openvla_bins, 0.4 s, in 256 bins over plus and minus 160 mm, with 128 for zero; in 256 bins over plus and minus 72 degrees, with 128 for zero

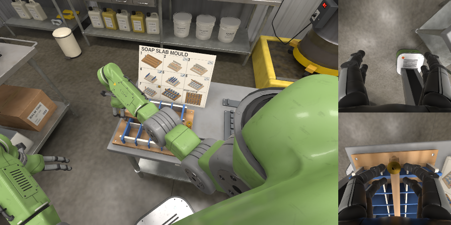R -226 -2 828, 0 57 82, 23 -80 55, 39, tips 18 -28 146, 18 28 147, -18 27 147, -18 -27 146. L -468 241 617, 0 57 82, 84 -45 31, 126, tips 18 74 147, 18 -74 147, -18 -74 147, -18 74 147. Base. Head -33 55. Camera 773, 0 -57 -82

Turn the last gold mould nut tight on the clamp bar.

128 130 126 128 137 140 53 128 132 128 128 123 128 128 123 128 128 132 128 128 128 128 128 128 128 255 128 128 128 128 128 128 128 128 128 128 128 128 128 128 128 128 128
